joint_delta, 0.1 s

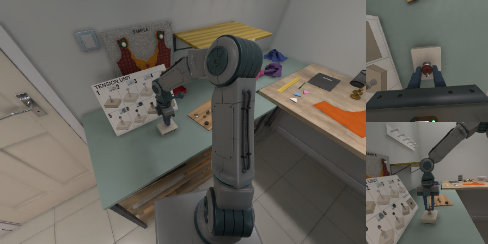R joints 13 31 36 107 -24 49 -75, 527 124 65, 0 0 -100, -94 -34 0, 26. Torso joints 492. Base. Camera 1 135 641, 65 -12 -75, -19 -98 0

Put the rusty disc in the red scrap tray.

R508484510491514522489496 B500500500
